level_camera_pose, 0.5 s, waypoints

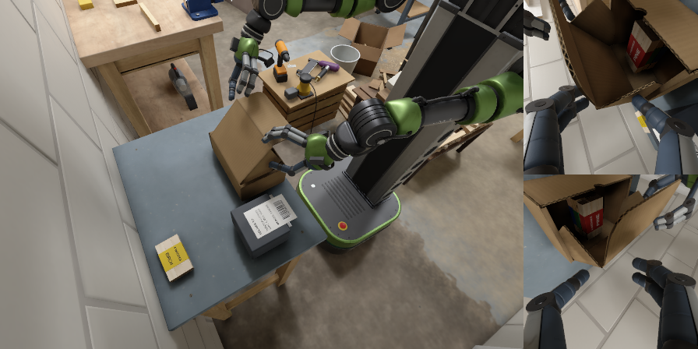R -57 458 547, -20 50 -85, 49 -70 -52, 60, tips 0 -39 145, 12 38 147, -12 38 147. L 35 498 376, -92 31 24, 20 90 -39, 61, tips 0 39 146, 12 -39 147, -12 -38 147. Base. Camera 662, 2 85 53, 100 -2 0
R486615387480550415549430448060t500500500i500500500m500500500 L509624344408531524520590461061t500500500i500500500m500500500 B500500500

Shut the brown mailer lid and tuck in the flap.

R487612383503562421576447461061 L509625344408531524519590461059t500500499i500505500m500499500
